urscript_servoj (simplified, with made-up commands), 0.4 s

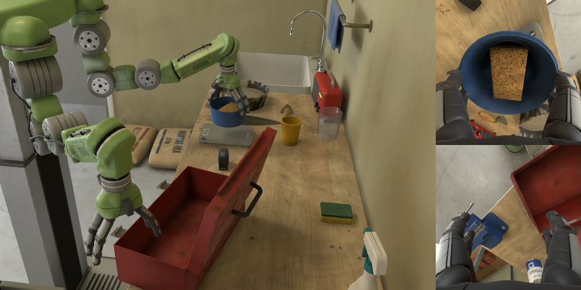R joints 46 16 87 14 110 159 18, 428 -548 1108, 0 0 -100, 69 72 0, 126, tips 18 -74 147, 18 74 147, -18 74 147, -18 -74 147. L joints 11 5 80 31 59 -150 18, 559 307 1052, 4 6 -100, -85 52 0, 126, tips 19 78 144, 18 -78 144, -18 -78 144, -18 79 143. Torso joints 756. Camera 731 -1241 1770, -12 86 -50, 99 14 1
right: servoj([0.7944, 0.2858, 1.5120, 0.2450, 1.9219, 2.7825, 0.3218])
right: rq_move(0)
right: set_thumb([0.018, -0.074, 0.147])
right: set_index([0.018, 0.074, 0.147])
right: set_middle([-0.018, 0.074, 0.147])
right: set_ring([-0.018, -0.074, 0.147])
left: servoj([0.2003, 0.0943, 1.4047, 0.5387, 1.0270, -2.6213, 0.3081])
left: rq_move(0)
left: set_thumb([0.019, 0.078, 0.144])
left: set_index([0.018, -0.078, 0.144])
left: set_middle([-0.018, -0.078, 0.144])
left: set_ring([-0.018, 0.079, 0.143])
set_torso([0.756])

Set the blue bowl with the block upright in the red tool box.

left: servoj([-0.0196, 0.0132, 1.5878, 0.4642, 1.0866, -2.6823, 0.3293])
left: rq_move(4)
left: set_thumb([0.019, 0.066, 0.148])
left: set_index([0.018, -0.059, 0.151])
left: set_middle([-0.018, -0.058, 0.150])
left: set_ring([-0.018, 0.058, 0.151])
